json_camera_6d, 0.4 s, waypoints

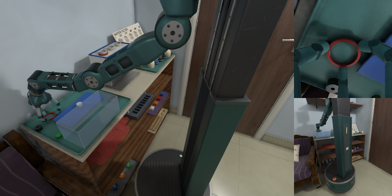R -527 91 824, 2 80 60, 93 21 -30, 56, tips 0 -35 153, 33 19 153, -30 17 153. Base. Camera 1362, -2 -79 -61
{"arm": {"position": [-0.527, 0.091, 0.824], "rotation": [0.367, -0.568, 0.736, 0.930, 0.208, -0.303], "gripper": 0.056, "thumb": [0.000, -0.035, 0.153], "index": [0.033, 0.019, 0.153], "middle": [-0.030, 0.017, 0.153]}, "base": [0.000, 0.000, 0.000]}

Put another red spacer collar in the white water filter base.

{"arm": {"position": [-0.527, 0.079, 0.816], "rotation": [0.371, -0.565, 0.737, 0.928, 0.211, -0.306], "gripper": 0.039, "thumb": [0.000, -0.029, 0.151], "index": [0.025, 0.015, 0.150], "middle": [-0.022, 0.013, 0.150]}, "base": [0.000, 0.000, 0.000]}
